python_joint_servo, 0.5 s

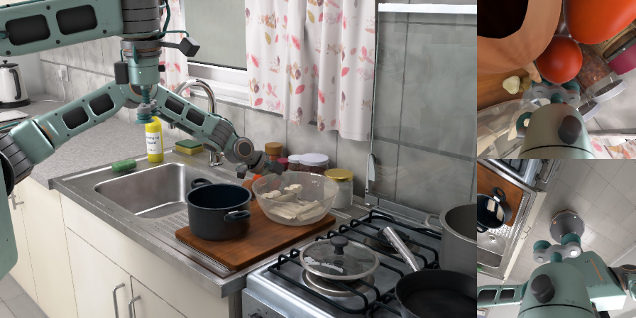R joints 154 -12 28 61 -68 -92 99, 456 50 383, 0 0 -100, 0 -100 0, 40. L joints 122 40 -1 70 -4 3 95, 716 613 38, 76 21 -61, 35 65 67, 0. Torso joints 642. Camera 679 -817 603, -7 94 -32, 100 7 -3
right.servo_j([2.686, -0.216, 0.490, 1.057, -1.194, -1.611, 1.724])
right.gripper.move(0.040)
left.servo_j([2.122, 0.700, -0.024, 1.215, -0.074, 0.046, 1.657])
left.gripper.move(0.000)
torso.move(0.642)

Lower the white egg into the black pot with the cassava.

right.servo_j([2.688, -0.216, 0.490, 1.058, -1.194, -1.610, 1.725])
left.servo_j([2.241, 0.699, -0.090, 1.301, -0.064, 0.074, 1.658])
